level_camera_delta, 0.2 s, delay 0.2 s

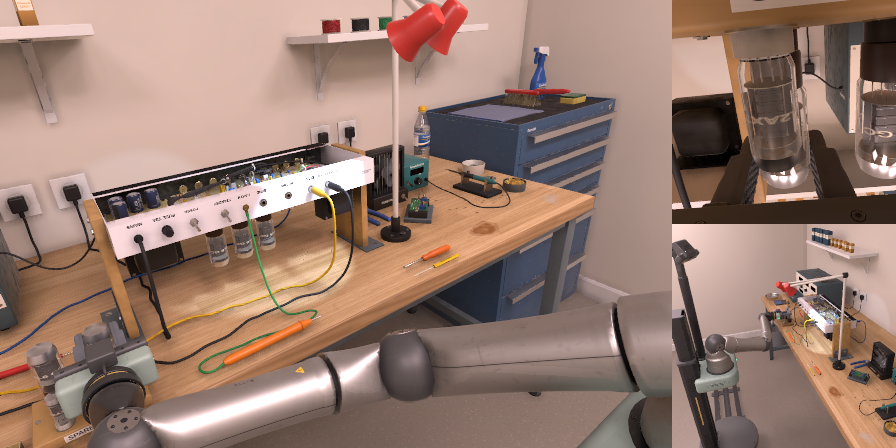R -381 390 495, -57 -2 82, -82 -1 -57, 36. Base. Camera 1291, -3 42 91, 100 6 0

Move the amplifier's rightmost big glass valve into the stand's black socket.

R499499502499500498490 B500500500
